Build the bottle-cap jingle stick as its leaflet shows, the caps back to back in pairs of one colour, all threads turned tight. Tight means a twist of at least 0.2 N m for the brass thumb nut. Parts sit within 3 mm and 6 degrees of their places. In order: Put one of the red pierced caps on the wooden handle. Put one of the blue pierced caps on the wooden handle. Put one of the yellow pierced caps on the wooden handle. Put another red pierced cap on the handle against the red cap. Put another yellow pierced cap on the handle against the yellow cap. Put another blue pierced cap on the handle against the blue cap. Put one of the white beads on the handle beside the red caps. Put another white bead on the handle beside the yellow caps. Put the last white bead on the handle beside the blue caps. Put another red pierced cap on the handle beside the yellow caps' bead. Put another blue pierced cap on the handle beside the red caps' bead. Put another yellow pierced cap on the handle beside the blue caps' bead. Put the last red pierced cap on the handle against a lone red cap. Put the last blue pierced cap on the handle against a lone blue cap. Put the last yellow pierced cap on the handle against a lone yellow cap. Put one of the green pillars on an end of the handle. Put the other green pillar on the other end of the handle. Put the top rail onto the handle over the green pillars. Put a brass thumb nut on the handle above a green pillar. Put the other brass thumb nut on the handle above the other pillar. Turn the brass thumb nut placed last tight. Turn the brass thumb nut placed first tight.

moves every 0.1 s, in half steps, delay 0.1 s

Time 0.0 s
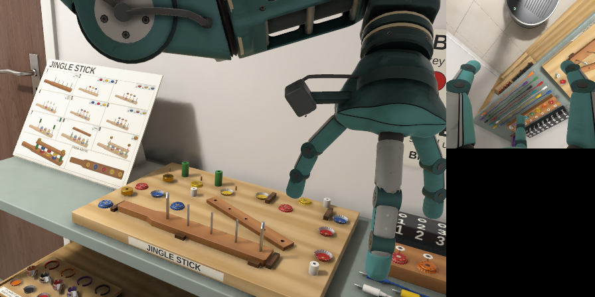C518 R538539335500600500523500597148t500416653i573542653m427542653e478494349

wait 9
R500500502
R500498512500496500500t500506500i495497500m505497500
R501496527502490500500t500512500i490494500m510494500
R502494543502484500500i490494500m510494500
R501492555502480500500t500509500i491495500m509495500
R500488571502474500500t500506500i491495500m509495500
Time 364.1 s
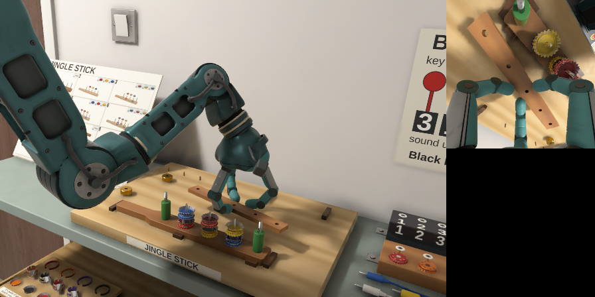C518 R509578412501600501401501517030t500479634i527515636m484509635e449550374

R460456465498472502500
R471466474498478502500
R483480484500486502500
R491492492500492500500
R495496497
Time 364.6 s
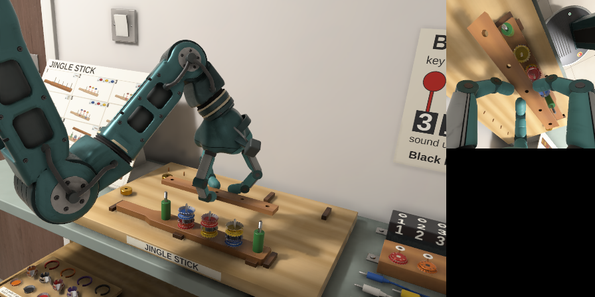C518 R502571406501600500400501499030t500479634i527515636m484509635e445552370

R496496499
R498498500500500502500
hold
R500500500
hold
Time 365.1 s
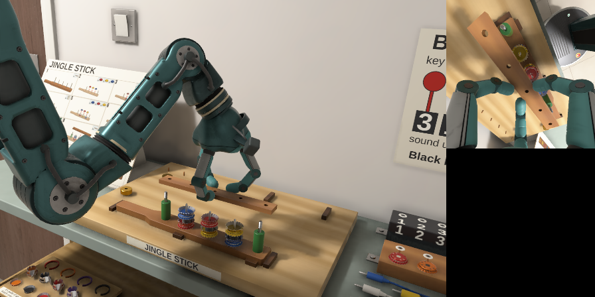C518 R502570406500600500400500499030t500479634i527515636m484509635e446552370

hold
R496502489500502500500
R492506480500504500500
R490508480500506500500
R494508489
R497510495
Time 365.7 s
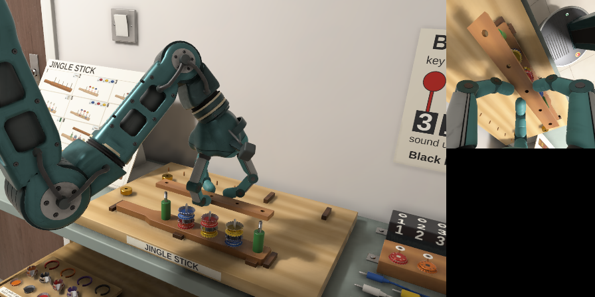C518 R500572403500600500400500502030t500479634i527515636m484509635e443553367

R500512500
R500510500
R500510500
R500512500
R500516500
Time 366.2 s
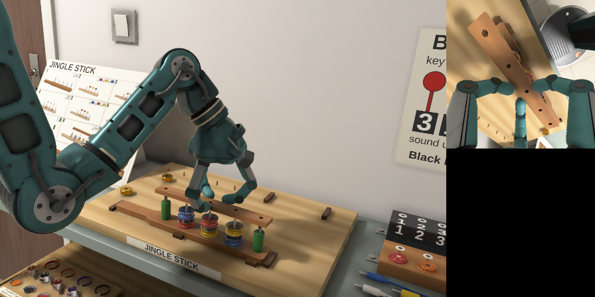C518 R500575403500600500400500502030t500479634i527515636m484509635e442553366

R500516500
R500514500
R500510500
R500508500
hold
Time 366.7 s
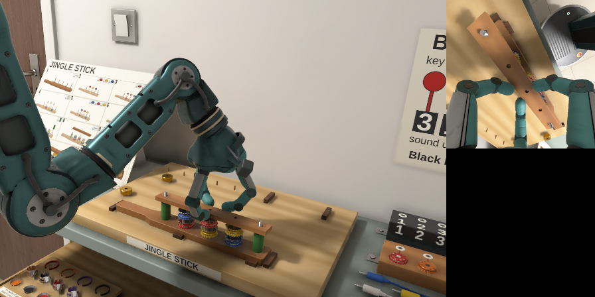C518 R500578403500600500400500502030t500479634i527515636m484509635e440554364

R500502500
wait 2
R500498500
Rt500499500i491495496m504498497
R500496500t500494502i496498499m495503500
R500492500t500490503i500500501m490506501
R498478502t500490503i501501500m489506501
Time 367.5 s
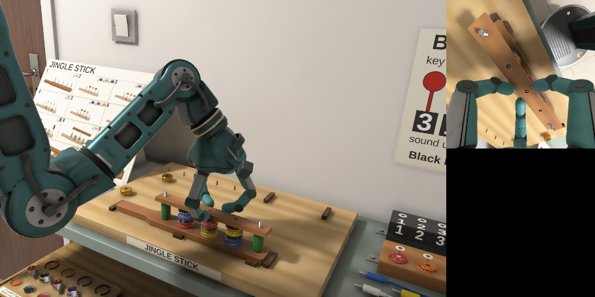C518 R500578403500600500400500502033t500476635i526515636m482510635e441554365

R493464507t500494501m491505501
R468462528500496500500t500498500i501501500m496502500
R439470549500492500500
R422486564500492500500
R415502569500492500500
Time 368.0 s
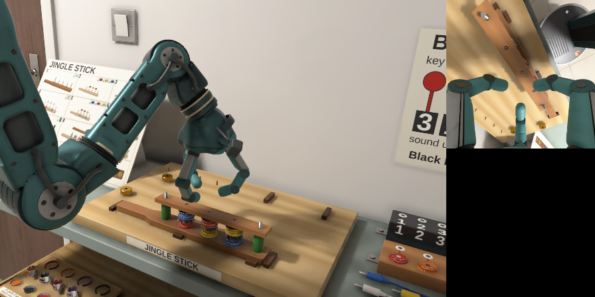C518 R491570410501600500400501499046t500468636i527516636m473516636e440553369

R414512570500490502500
R414512570500490502500
R416512571500490500500
R415514569500490500500
R415516569502490502500
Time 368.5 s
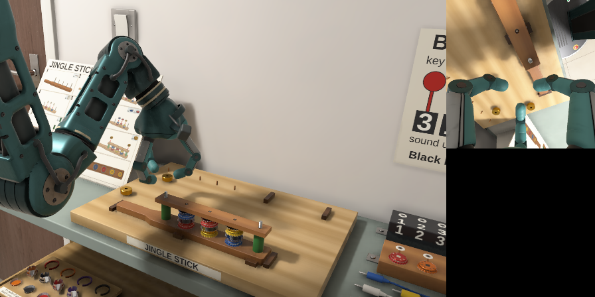C518 R469573428501600499401501490046t500469636i527516636m473516636e434552376

R419522567502490502500
R436534554502492502500
R453544540502494500500
R476542520502496500500
R491532506
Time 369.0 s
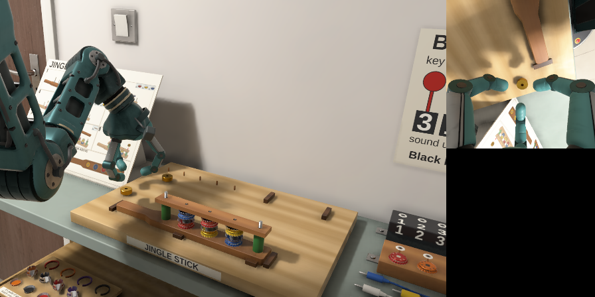C518 R452581443501600500402501483046t500469636i527516636m473516636e429551379

R498518500500498502500
hold
R502502500500500500500
hold
hold
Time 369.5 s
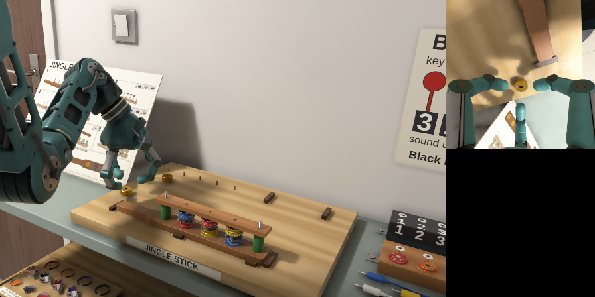C518 R451585443500600500402500482046t500469636i527516636m473516636e429551379

hold
R500508498t500504500i496498500m504498500
R500518498
R500524498t500503500i496498500
R500522500i499500500m501500500
R500518500t500503499i497498499m503498499
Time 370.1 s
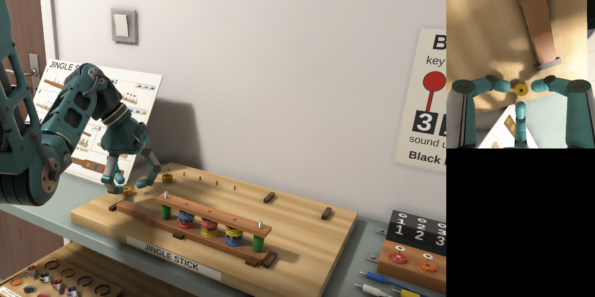C518 R451588443500600500402500482038t500472636i524514636m476514636e429552377

R500510500t500501500i498499500m501499500
Rt500501499i497498499m502499499
R500502500t500504498i494496497m506497497
Rt500501500i499500500m501500500
Rt500502500i497498499m503498499
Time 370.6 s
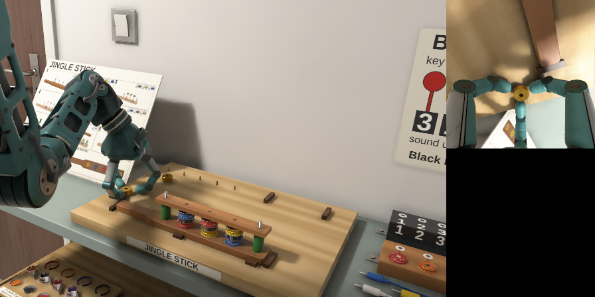C518 R451591443500600500402500482030t500475635i519511635m480512634e429552377

Rt500500502i500500502m500500502
Rt500504501i497498502m502499502
Rm502499502
Rt500505500i496498500m504498501
Rt500504500i501500500m504498500
Rt500504500m501500500
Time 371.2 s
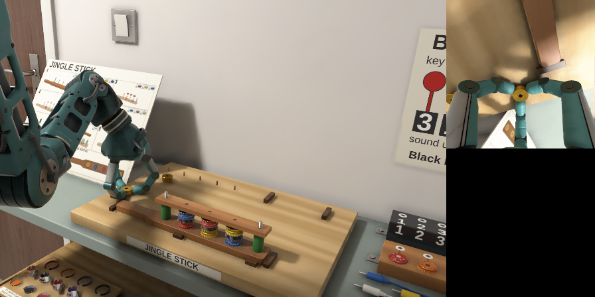C518 R451591443500600500402500482023t500480636i516509637m482510637e429552377

Rt500500499i498499498m502499498
Rt500501498i494496497m505497497
Rt500501498i493496497m506497496
Ri495497498m505497497
Rt500503499m505497497
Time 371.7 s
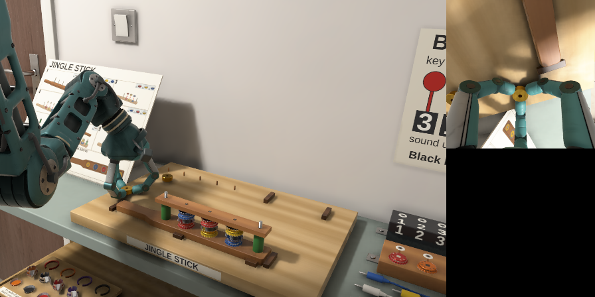C518 R451591443500600500402500482021t500481636i515509636m483510636e429552377

R500498498t500503498i495497497m506496496
R500494498
R505484495
R511474486
R527466467
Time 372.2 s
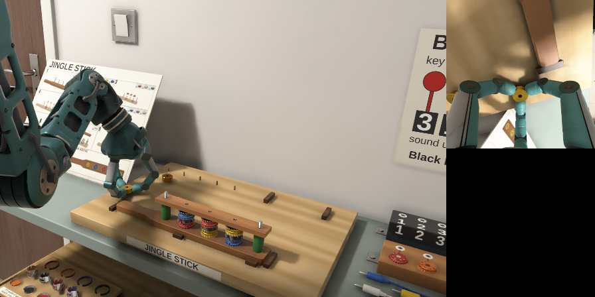C518 R452588442500600500402500482020t500481635i515509636m483510636e430552376

R543460448
R553458437
R559458432t500503498i494496496m507495496
R559460432t500504498i493496495m507495495
R556462436i492495495m508494495
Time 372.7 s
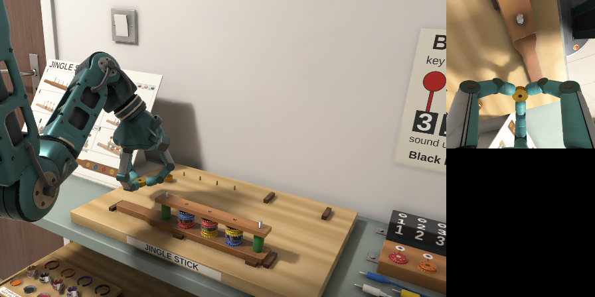C518 R464578427500600500402500482020t500482635i515509636m484509636e432554368

R548468444m508494495
R538472455m508494495
R524482470m508494495
R514490482m508494495
R508496491m508494495
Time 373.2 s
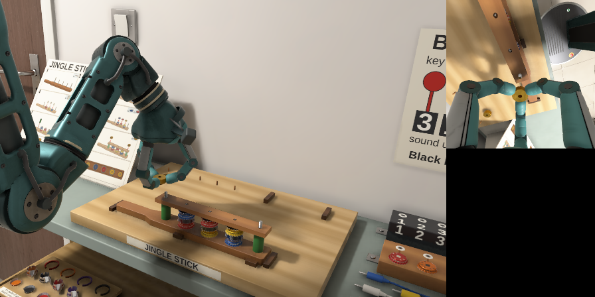C518 R474571415500600500402500482020t500482635i515509636m484509636e434554366

R505498497m508494495
R502498498m508494495
Rm508494495
Rm507494495
R500500500m507494495
Rm507494495
Rm507493495
Rm507493495
Rm507493495
R502500498m507493495
R508504491m507493495
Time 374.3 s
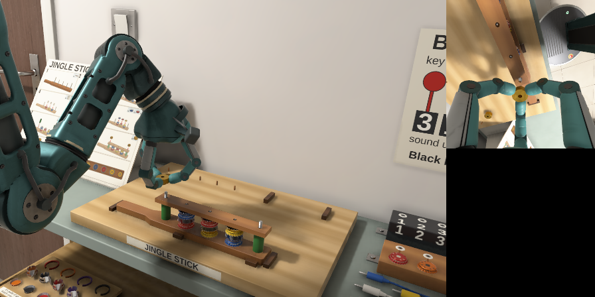C518 R475570414500600500402500482020t500482635i515509636m484509636e434554365

R513510484m507493495
R511512486m507493495
R503510495m507493495
R500510500m507493495
R500510500m507493495
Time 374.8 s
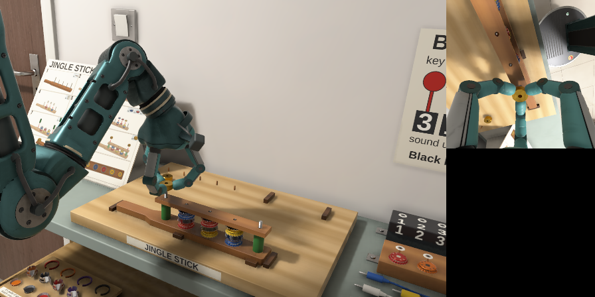C518 R477573412500600500402500482020t500482635i515509636m484509636e433555363

R500510500m507493495
R500510500i493496496m507493495
R500508500m507493495
Rm507493495
Rt500505497m507492494
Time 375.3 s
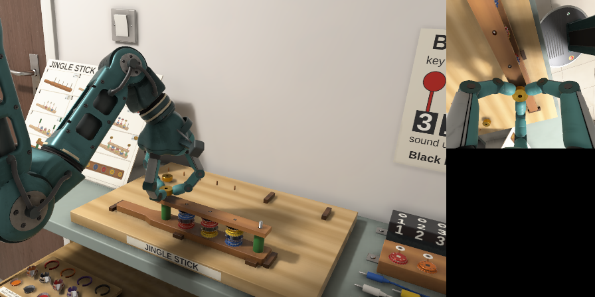C518 R477575412500600500402500482020t500482635i515509636m484509636e433555361

Rm507492494
Rt500503498i495497497m506494496
R500498500t500501499i498499499m502498499
Rt500499500i501500500m499500500
R500498500t500499500
R500498500t500498500i501501500m499501500
Rt500497500i502501500m498501500
Rt500495500i505503500m496502500
Ri505503500
hold
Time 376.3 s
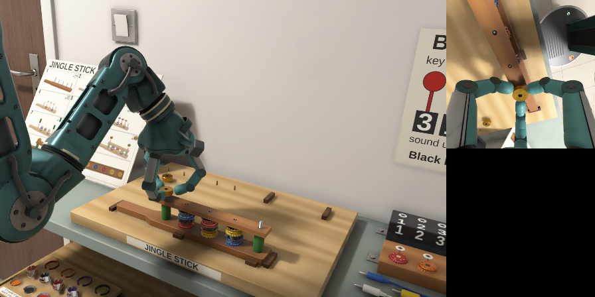C518 R477575412500600500402500482031t500476636i520512636m479512637e433555362

Rt500499501
hold
R500498500
R500494500
R500480502
R498470512
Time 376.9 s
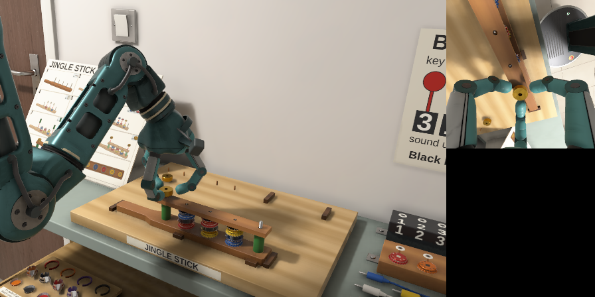C518 R477573412500600500402500482034t500475637i522513637m478513637e433555363

R495478544
R490494578
R488512598
R488524602
R488528602
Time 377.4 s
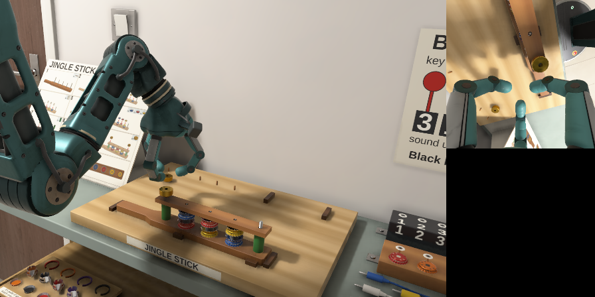C518 R475573431500600499402500482034t500475637i522513637m478513637e437551377

R488530602
R488530600
R487530595
R489528585
R492524570
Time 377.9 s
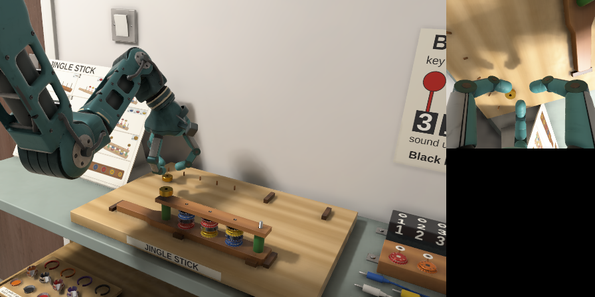C518 R472581457500600499402500482034t500475637i522513637m478513637e438544393

R495520544
R498518522
R498512508
hold
hold
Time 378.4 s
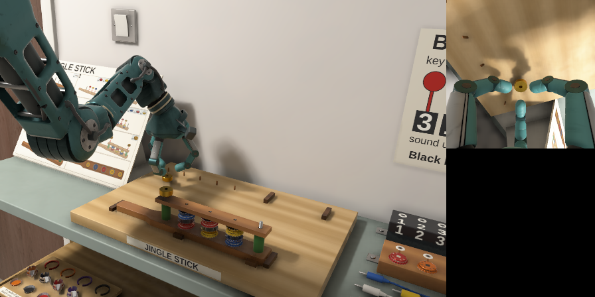C518 R471584463500600500402500482034t500475637i522513637m478513637e438542398

hold
R500510500
R500520500
R498526500
R500524500
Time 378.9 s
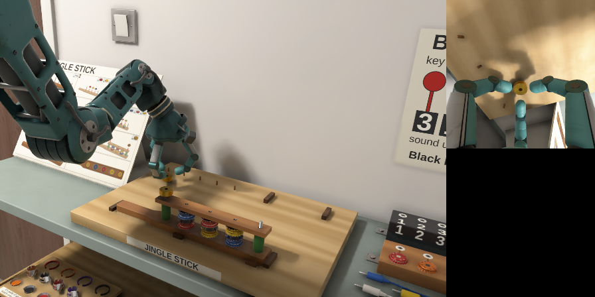C518 R471588463500600500402500482034t500475637i522513637m478513637e438542397

R500518500
R500510500502500500500
hold
hold
R500500500
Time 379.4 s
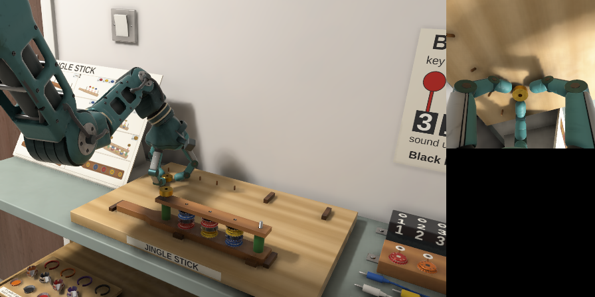C518 R471591463500600501402500482034t500475637i522513637m478513637e438543396

hold
Rt500504500i498499500m503498500
Rt500506500i496497500m505497500
hold
Rt500504500i496497500m505497500
Rt500503500i496497500m505497500
Rt500498500i496497500m500500499
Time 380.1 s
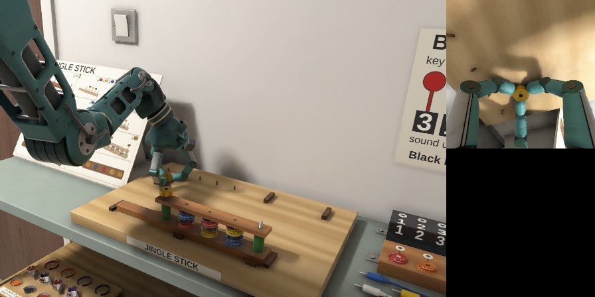C518 R471591463500600501402500482023t500481637i518510637m483510637e438543396

Rt500500499i499499499m502499498
Rt500502497i496498496m505497496
Rt500504497i496497496m506496496
Rt500503498m505497497
Rm505497497
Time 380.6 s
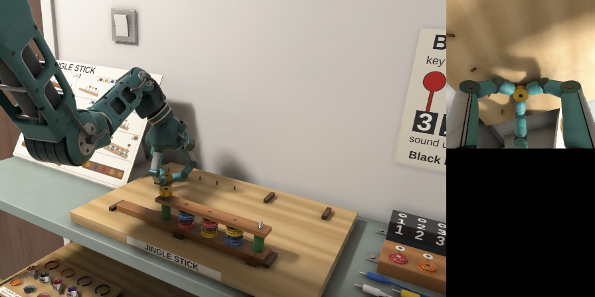C518 R471591463500600500402500482021t500481636i516509636m484509636e438543396

R500498500t500503499i495497497m506497497
R500494500
R500492500
R500492500
R500494500t500503498
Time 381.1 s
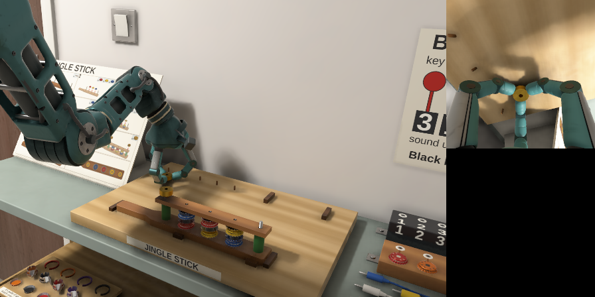C518 R471590463500600500402500482020t500481636i516509636m484509636e438543396

Rm506497496
hold
hold
hold
hold
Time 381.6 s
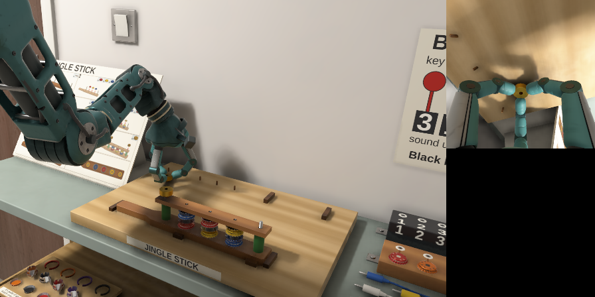C518 R471589463500600500402500482020t500481636i517510636m485508635e438543396

Rm505498498
R500496500
R500486500e502486502
R500472500e502472502
R500460500e502460502
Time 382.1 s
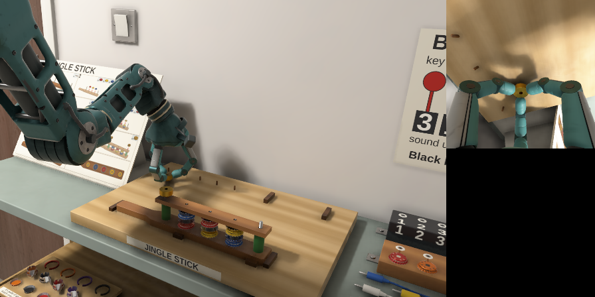C518 R471587463500600500402500482020t500481636i517510636m485508636e438540396

R500450500e502456502
R500446500e502454502
R500452500e502456502
R500458498i494496496m505499497e500458500
R500456500i494496496m505499497e500458500
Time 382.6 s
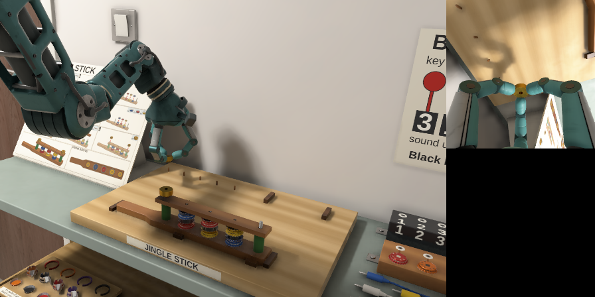C518 R471574463500600501402500482020t500481636i517510636m485508636e438528397

R500458500i494496496m505499497e500458500
R500458500i494495496m505499498e500458500
R500460500i494495496m505499498e500458500
R500460500i494495496m505499498e500458500
R500458500i494495496m505499498e500458500
